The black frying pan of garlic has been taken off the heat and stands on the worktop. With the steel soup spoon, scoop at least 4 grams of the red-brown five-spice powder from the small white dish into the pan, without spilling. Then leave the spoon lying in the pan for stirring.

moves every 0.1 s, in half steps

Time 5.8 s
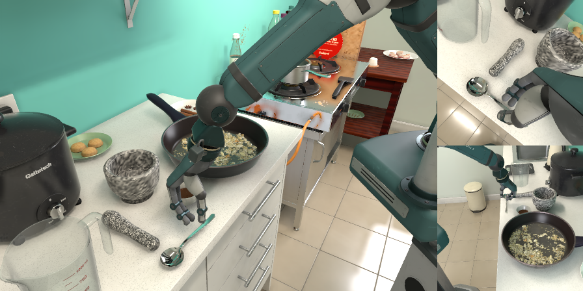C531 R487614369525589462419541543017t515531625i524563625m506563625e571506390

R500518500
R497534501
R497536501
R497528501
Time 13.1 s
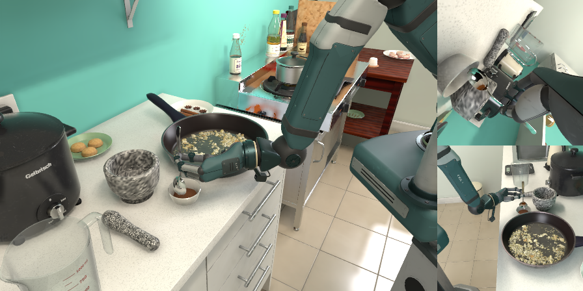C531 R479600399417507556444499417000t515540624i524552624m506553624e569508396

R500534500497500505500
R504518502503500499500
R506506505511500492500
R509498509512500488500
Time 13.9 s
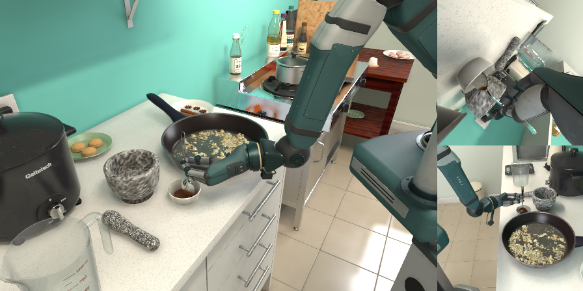C531 R483603403419508558443511418000t515540624i524552624m506553623e569508397

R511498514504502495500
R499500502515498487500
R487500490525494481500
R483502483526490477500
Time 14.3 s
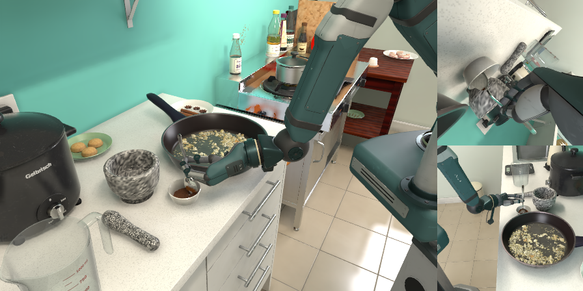C531 R482604402418509556448527419000t515540624i524552624m506553623e572505397

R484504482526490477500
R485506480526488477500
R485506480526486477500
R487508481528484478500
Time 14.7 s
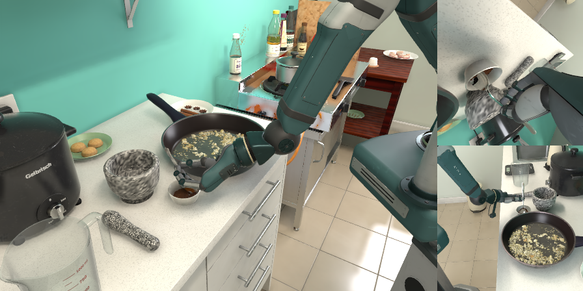C531 R478605398415513550462552423000t515540624i524553624m506553623e575503396

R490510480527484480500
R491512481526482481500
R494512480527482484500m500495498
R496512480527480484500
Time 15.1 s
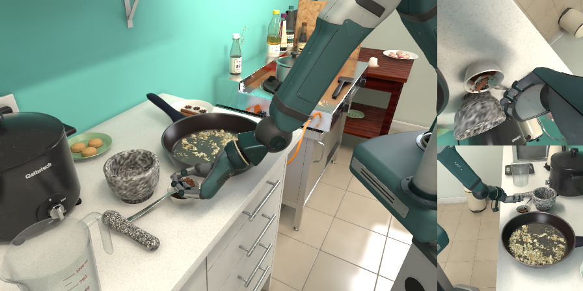C531 R477608394410515541481571432000t515546622i524551624m505551623e575503394

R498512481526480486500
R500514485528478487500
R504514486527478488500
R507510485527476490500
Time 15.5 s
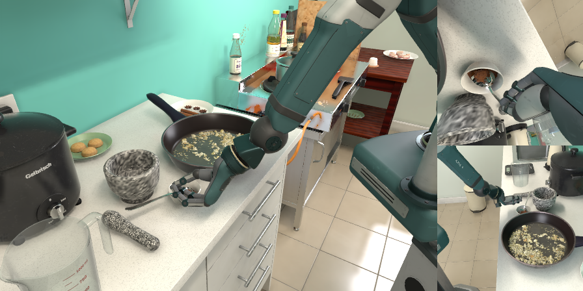C531 R477611389405516527500586450000t515546622i524551624m506551623e575503393

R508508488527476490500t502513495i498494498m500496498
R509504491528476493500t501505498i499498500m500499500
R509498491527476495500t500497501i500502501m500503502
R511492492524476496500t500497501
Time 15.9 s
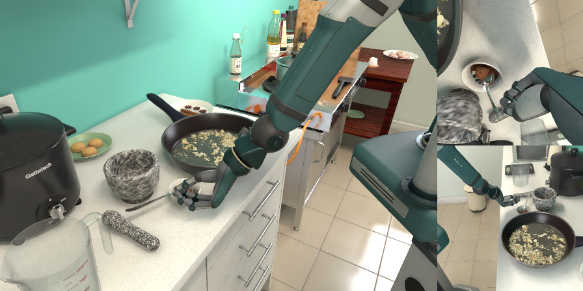C531 R478611387402517514511594467000t515544623i524553625m506553624e575502392

R512484492521478497500
R512480492518482499500
R508478493513486500500t501508497i499496498m500497498
R504486497509492500500t502516493i498492497m500493496
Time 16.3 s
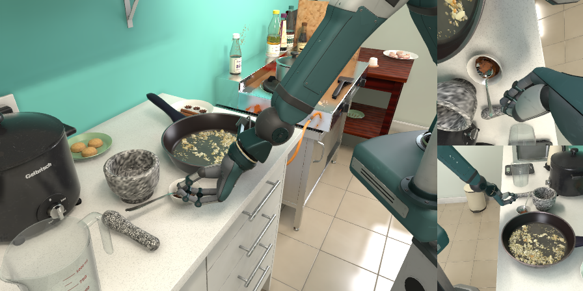C531 R481607385401517503516597481000t515546622i524552624m506552624e580499392

Rt503519491i497490496m500491495
R500500500500500500500t501510496i499494498m500496498
Rt500501499i500499499m499500500
Rt499496501i500501500m500502501
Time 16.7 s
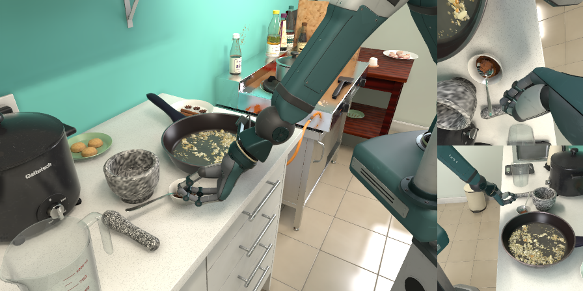C531 R480607385401517503516597481000t515545622i524553624m506553624e580499392

Rt500496501m500502501
hold
Rt500499500
Rt500499501i501498501m500497501
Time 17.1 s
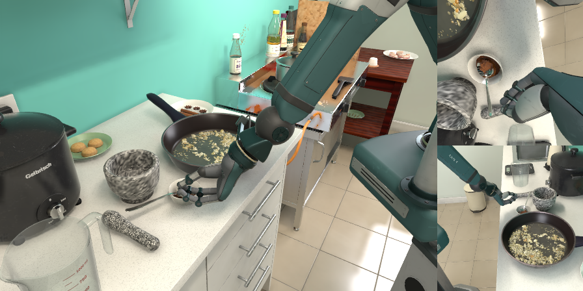C531 R480607385401517503516597481000t515543623i524554625m506554625e580499392

hold
Rt500500501i500497500m501497500
Rt501502500i499497499m500498499
Rt502511496i497493497m500494496
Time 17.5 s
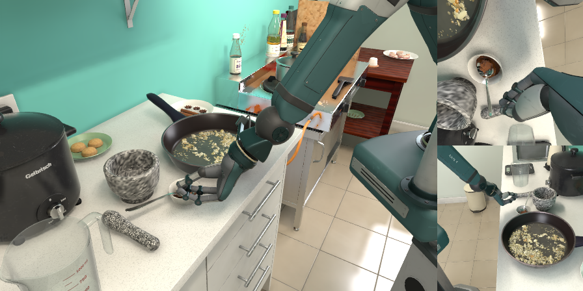C531 R480607385401517503516597481000t515542624i524551625m506551625e580499392

Rt502517493i497491496m499491495
Rt501508497i499495498m500495498
Rt500501500i500499500m500499500
Rt500500499
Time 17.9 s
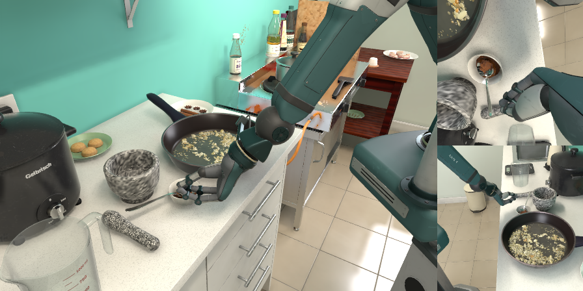C531 R480607385401517503516597481000t515542624i524551625m507550625e580499392

Rm499499500
Rt500502499
hold
Ri499498499m500499499
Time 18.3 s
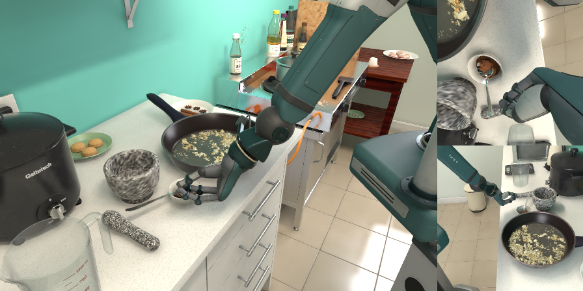C531 R480607385401517503516597481000t515542623i524550625m506550625e580499392

hold
hold
hold
hold
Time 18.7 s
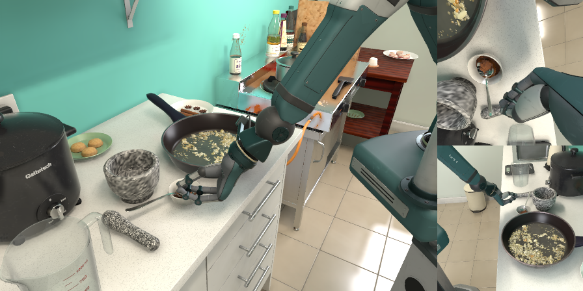C531 R480607385401517503516597481000t515541623i523550625m506550625e580499392

hold
hold
hold
R493498497495506491500
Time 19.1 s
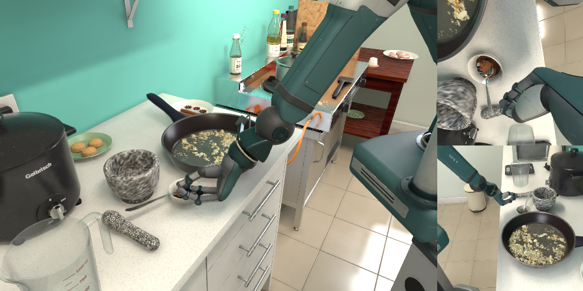C531 R480607385402517503517597480000t515541623i523550625m506550625e580499392

R485498493490514480500t501500500i500501500m500502500
R480500491488518474500t500494501i501508501m500508501
R478500490488518474500t500489501i501509500m500513501
R478500490488520473500t500489501i500512500m500511500
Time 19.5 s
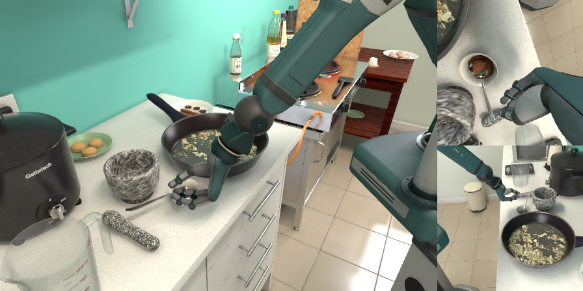C531 R476608383408536513531590469010t515534624i524558625m506560626e578500391

R478500490488522473500m500507500
R476500489490522473500
R476500489492522474500
R476502491492524474500
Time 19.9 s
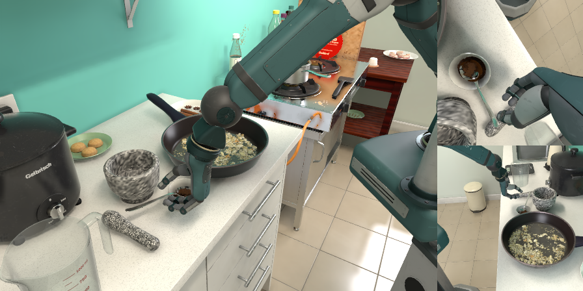C531 R471609381421555525542580456020t515530625i524564625m506565625e573505390

R475504493494524475500
R474506494496524476500
R473508496496526476500
R472510498498526477500
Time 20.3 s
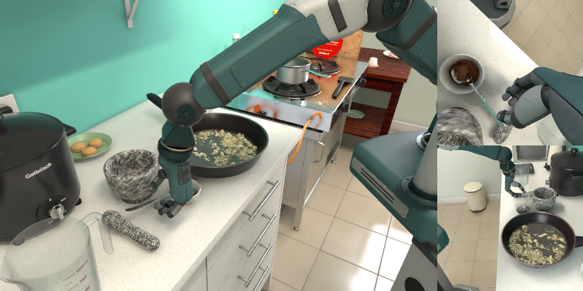C531 R466611381439570537546570445020t515529625i524564625m506565625e564515388

R473512501499526478500
R472514503499526478500
R474514503499524482500
R485510504501514489500
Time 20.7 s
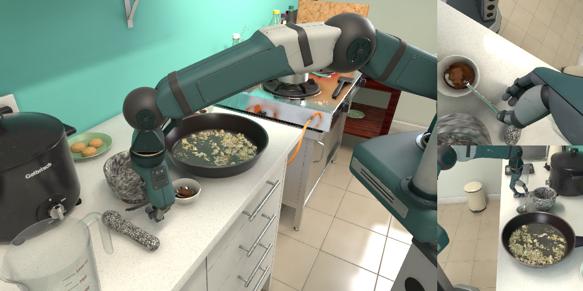C531 R462614381458578547546563437020t515529625i524564625m506565625e554532387

hold
hold
hold
hold
